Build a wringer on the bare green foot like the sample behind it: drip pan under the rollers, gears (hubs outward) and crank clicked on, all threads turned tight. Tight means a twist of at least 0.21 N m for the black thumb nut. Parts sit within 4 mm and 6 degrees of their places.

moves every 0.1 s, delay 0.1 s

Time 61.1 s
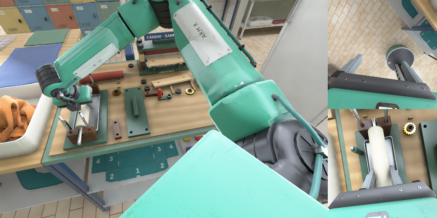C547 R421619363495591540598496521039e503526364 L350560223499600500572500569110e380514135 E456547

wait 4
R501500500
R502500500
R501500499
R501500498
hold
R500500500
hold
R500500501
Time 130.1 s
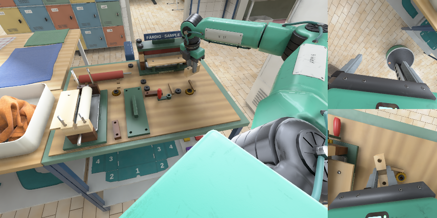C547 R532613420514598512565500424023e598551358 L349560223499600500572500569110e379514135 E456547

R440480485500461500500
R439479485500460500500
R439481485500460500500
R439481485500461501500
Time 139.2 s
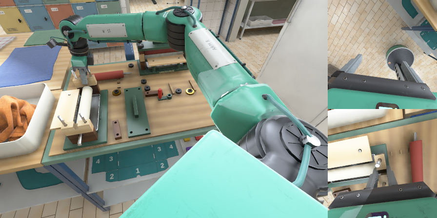C548 R415609392483598496479501598023e515546372 L350561223500600500572500569110e380514135 E456547

R501500500
hold
hold
R502496500
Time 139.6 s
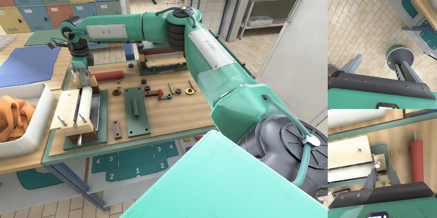C548 R415609392483598496479501598033e514546372 L350560223499600500572500569110e380514135 E456547

R502482500
R501466502501500500500
R498455513503500498500e488477492
R496457525506500497500
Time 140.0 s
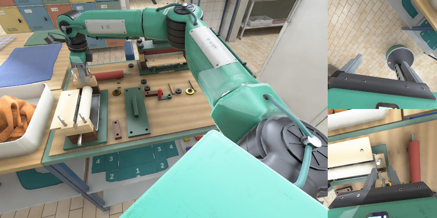C548 R415602392483599496479500598033e515543372 L350560223499600500572500569110e380514134 E456547

R493483536509500495500
R492516543511501494527
R492540543510501495500
R493547539509501496500
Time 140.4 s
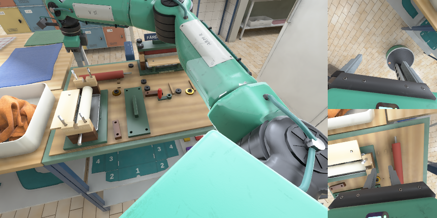C547 R412595406490599507479491597039e504539368 L350560223499600500572500569110e380514135 E456547

R496545532508500496500
R497536525507500497500
R499521514505500499500
R501508505
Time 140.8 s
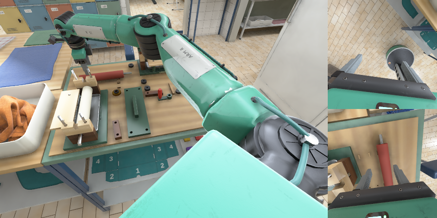C548 R409612420496598518479482596060e493549363 L350560223499600500572500569110e380514134 E456547

hold
hold
hold
hold
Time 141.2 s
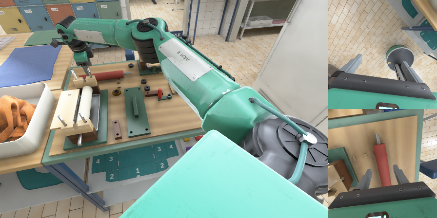C547 R409614421496598520479480596060e492551363 L350560223499600500572500569110e380514135 E456547

R511509504
R522518509
R528524512
R525525511
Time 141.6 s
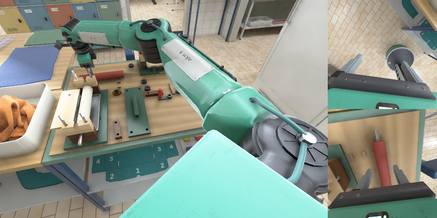C547 R413618423496598520479480596060e496552366 L350561223500600500572500569110e380514135 E456547

R516524507
R507520505
R502512502
hold
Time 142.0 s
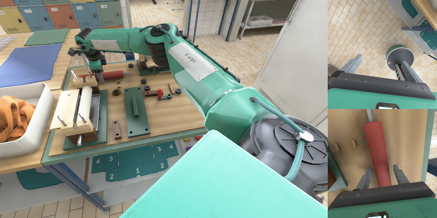C548 R419627426495598520479480596060e500557368 L350560223499600500572500569110e380514134 E456547

hold
R501499499501500500460
R501499499501500500460
R501499499500500500460
